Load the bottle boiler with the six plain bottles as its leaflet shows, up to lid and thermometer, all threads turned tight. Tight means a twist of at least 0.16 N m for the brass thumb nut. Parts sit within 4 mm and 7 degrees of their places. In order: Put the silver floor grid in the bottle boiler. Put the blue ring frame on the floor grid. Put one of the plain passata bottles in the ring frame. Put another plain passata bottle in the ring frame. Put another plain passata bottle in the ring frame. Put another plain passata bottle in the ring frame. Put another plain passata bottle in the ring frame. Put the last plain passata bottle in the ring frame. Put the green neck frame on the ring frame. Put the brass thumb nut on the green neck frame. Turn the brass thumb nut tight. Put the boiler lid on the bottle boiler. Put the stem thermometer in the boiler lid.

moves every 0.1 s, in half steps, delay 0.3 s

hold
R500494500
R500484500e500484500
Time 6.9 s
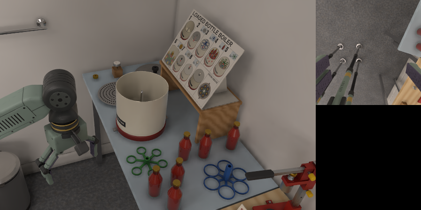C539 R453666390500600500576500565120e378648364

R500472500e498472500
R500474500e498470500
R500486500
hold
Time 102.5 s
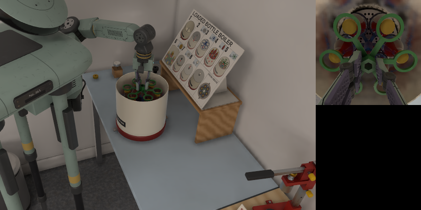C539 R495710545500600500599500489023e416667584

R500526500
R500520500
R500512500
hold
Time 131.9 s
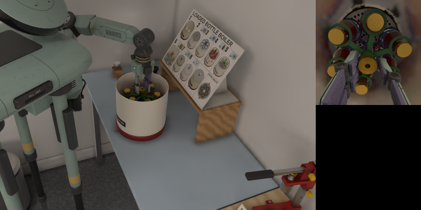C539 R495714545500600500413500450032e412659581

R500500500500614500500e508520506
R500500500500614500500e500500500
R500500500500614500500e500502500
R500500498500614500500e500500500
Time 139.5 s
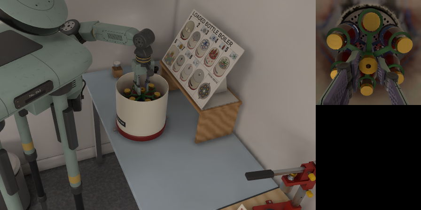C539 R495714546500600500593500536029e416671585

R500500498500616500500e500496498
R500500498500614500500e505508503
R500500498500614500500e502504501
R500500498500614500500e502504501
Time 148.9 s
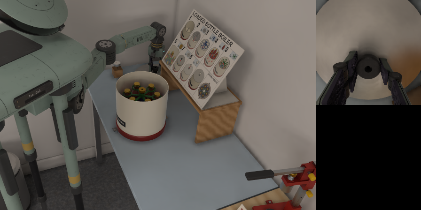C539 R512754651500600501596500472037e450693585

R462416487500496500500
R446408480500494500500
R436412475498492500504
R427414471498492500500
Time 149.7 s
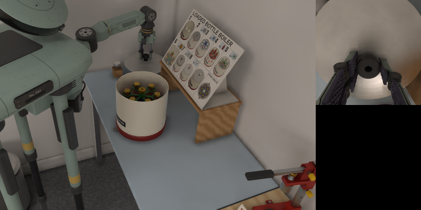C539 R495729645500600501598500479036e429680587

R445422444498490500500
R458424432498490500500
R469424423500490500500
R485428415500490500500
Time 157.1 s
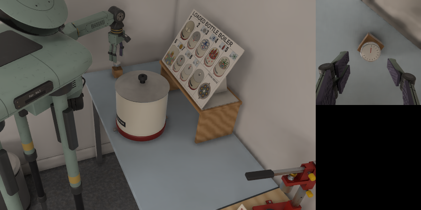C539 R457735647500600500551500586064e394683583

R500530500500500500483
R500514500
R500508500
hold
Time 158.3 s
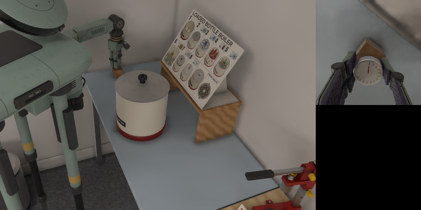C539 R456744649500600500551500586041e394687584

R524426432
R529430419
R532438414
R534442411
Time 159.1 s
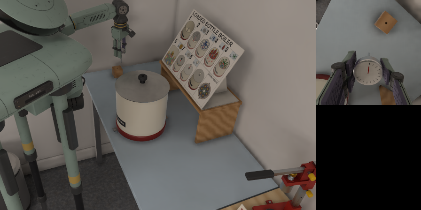C539 R465715626500600501551500586041e390671579

R535444409
R537442406
R537444406
R535446409
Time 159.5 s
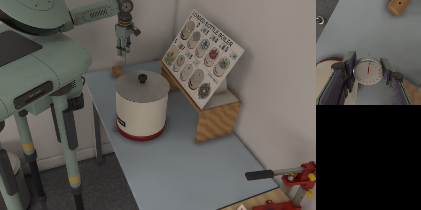C539 R472703606500600501551500586041e390664576

R537446406
R538448404
R538452404e540470496
R538454402500498500500e548482505
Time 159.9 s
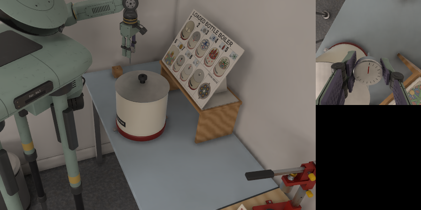C539 R479691587500600501551500586041e394655574

R538458402e552482502
R538470402e560490508
R535482409e557492506
R527494427e552502510
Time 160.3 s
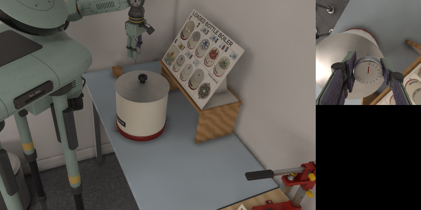C539 R487680567500600501551500586041e402648572

R518502454e539516515
R508504482e522518513
R503504495
hold
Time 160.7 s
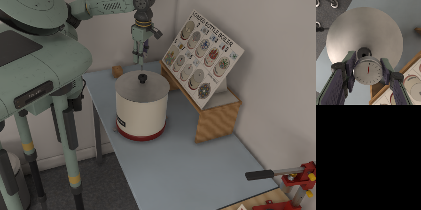C539 R494676549500600501551499586041e414646573

hold
R500510500499500502500
R500520500499502504500
R500526500
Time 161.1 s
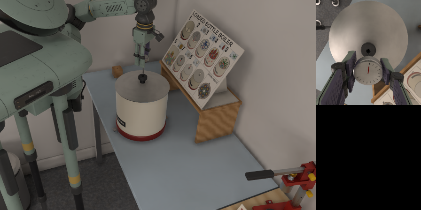C539 R495677545500600500550500586041e417649575

R500530502
R499540502
R500552500
R500558500
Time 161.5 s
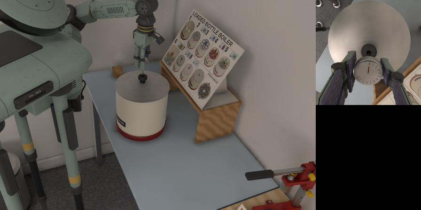C539 R495680545498600500551501586041e417650576

R500556500
R500546500
R500528500
R500514500
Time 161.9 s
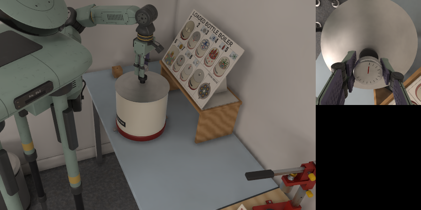C539 R495690545498600500551501586041e416654578

hold
hold
R500500500500500500510
R500500500500500500508
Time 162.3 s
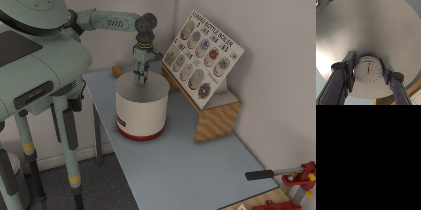C539 R495698545498600500551501586041e415657580

hold
hold
R500498500500500500508
R500486500
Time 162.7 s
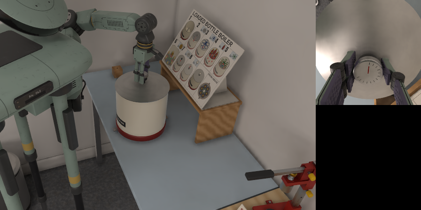C539 R495698545498600500551501586047e415657580

R500468500
R498448500
R491434504500500500532
R467440516
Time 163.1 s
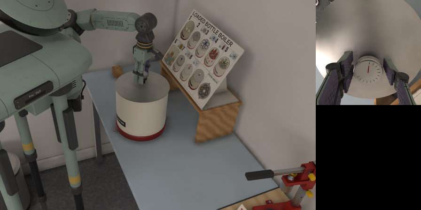C539 R495697546498600500551501586053e415657579

R442454533
R421474546
R412488551e414524492
R410494551e399510475
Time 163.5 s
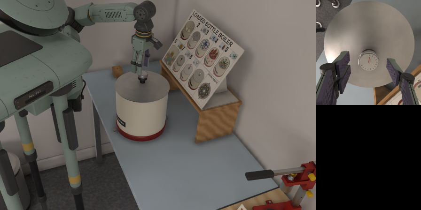C539 R492684547498600500551501586068e414653577

R416496545e408506469
R436498534e431500470
R458500523e451488469
R480500511e474486478
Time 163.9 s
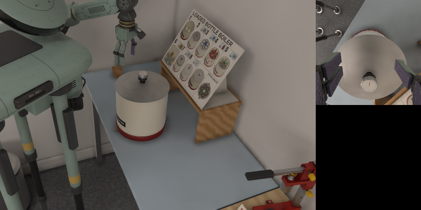C539 R474680557499600500551501586090e395657575

hold
hold
hold
hold
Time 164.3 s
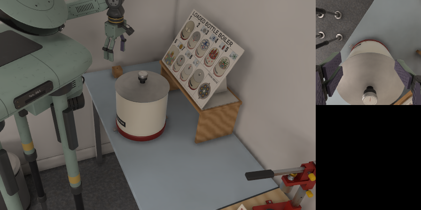C539 R465680562498600500551501586090e384656569

hold
hold
hold
hold
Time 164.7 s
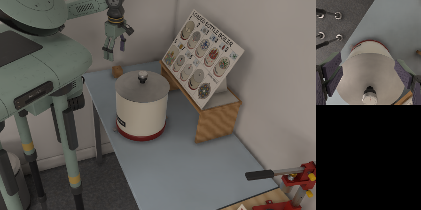C539 R465680562498600500551501586090e384656569

hold
hold
hold
hold
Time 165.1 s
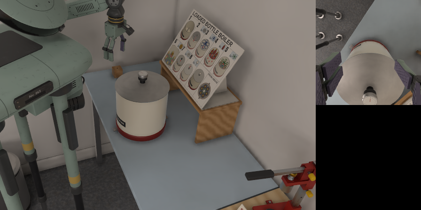C539 R465680562498600500551501586090e384656569

hold
hold
hold
hold
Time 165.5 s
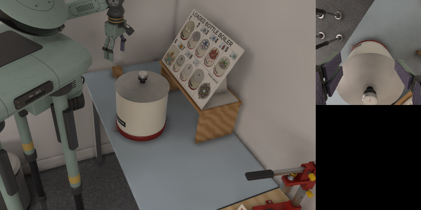C539 R465680562498600500551501586090e384656569

done
